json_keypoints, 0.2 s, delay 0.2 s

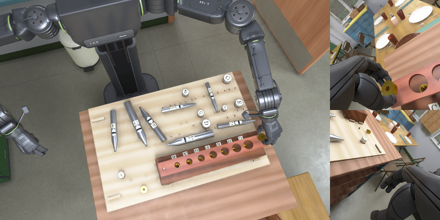R 430 -379 154, 0 0 -100, 91 42 0, 43, tips 13 11 105, 20 67 106, 5 67 105, -9 33 55, -18 33 50. L 643 472 191, -1 -1 -100, -97 -25 1, 22, tips 12 -21 104, 21 -56 105, 5 -56 105, -8 -35 48, -18 -35 43. Base. Camera 753 55 1133, -32 8 -94, 27 96 -1
{"right": {"points": [430.3, -378.8, 274.3, 401.3, -392.4, 154.5, 458.3, -365.9, 154.2], "thumb": [12.5, 11.4, 104.5], "index": [19.8, 66.6, 105.9], "middle": [5.4, 67.2, 105.4], "ring": [-8.5, 33.4, 55.2], "little": [-18.0, 32.8, 50.3]}, "left": {"points": [643.6, 472.8, 310.8, 622.3, 466.2, 191.0, 663.1, 477.0, 190.6], "thumb": [12.5, -21.2, 104.1], "index": [20.6, -55.9, 104.9], "middle": [5.1, -56.1, 105.1], "ring": [-8.1, -34.6, 47.6], "little": [-18.2, -34.6, 43.3]}, "base": [0.0, 0.0, 0.000]}

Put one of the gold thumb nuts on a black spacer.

{"right": {"points": [430.2, -379.0, 274.3, 401.1, -392.5, 154.5, 458.3, -365.9, 154.2], "thumb": [12.6, 11.2, 104.5], "index": [19.8, 66.7, 105.9], "middle": [5.3, 67.3, 105.4], "ring": [-8.6, 33.4, 55.1], "little": [-17.3, 32.9, 49.6]}, "left": {"points": [651.2, 483.9, 305.8, 638.2, 480.1, 185.8, 664.8, 487.1, 185.8], "thumb": [14.6, -42.7, 97.1], "index": [18.7, -44.6, 101.4], "middle": [4.8, -44.4, 100.3], "ring": [-8.2, -34.2, 48.2], "little": [-17.9, -34.6, 43.3]}}
